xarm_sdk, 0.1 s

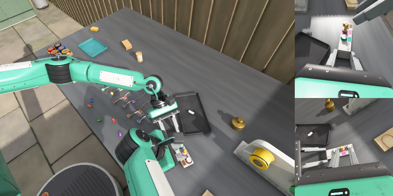R 521 -364 899, 55 -31 -78, -49 -87 0, 28. L 578 -288 836, -29 -67 -68, -91 41 -1, 39. Camera 349 -451 1457, 38 46 -80, 68 -73 -9
right.set_servo_cartesian([521.4, -364.0, 899.3, -179.9, -39.0, -29.5])
right.set_gripper_position(214)
left.set_servo_cartesian([577.9, -288.1, 836.0, -179.1, -46.9, -114.6])
left.set_gripper_position(304)

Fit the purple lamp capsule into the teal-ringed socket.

right.set_servo_cartesian([510.3, -375.8, 918.3, -180.2, -32.3, -36.6])
left.set_servo_cartesian([577.9, -288.3, 835.9, -179.1, -46.9, -114.6])
left.set_gripper_position(3)
